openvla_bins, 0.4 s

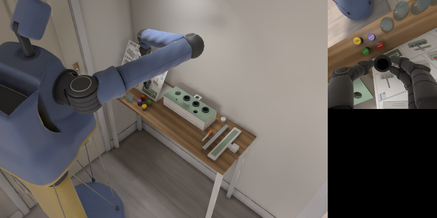R -117 -190 1963, -1 69 73, -29 -70 66, 42, tips 0 -33 176, 15 31 178, -15 30 178. Base. Camera 1441, 0 -69 -72

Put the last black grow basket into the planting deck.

199 136 105 128 119 119 44 128 128 128 128 128 128 128 128 128 128 128 128
